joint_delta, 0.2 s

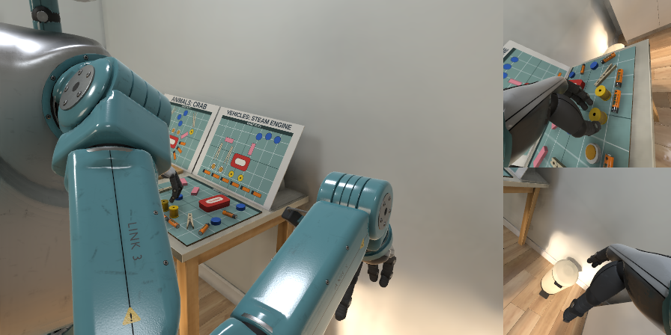R joints -28 47 43 132 57 -73 9, 351 -444 884, 0 0 -100, 100 0 0, 96, tips 15 -12 123, 21 106 124, 4 106 125. L joints 52 71 -76 124 48 -37 19, 399 232 789, 0 0 -100, -72 70 0, 35, tips 15 -22 124, 23 -72 125, 7 -72 125. Torso joints 267. Base. Camera -80 -613 1242, 67 66 -34, 71 -70 4

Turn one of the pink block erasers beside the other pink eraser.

R501501499500500500500500 L538497506478577488442495t500497500i500502500m500502500 B500500500
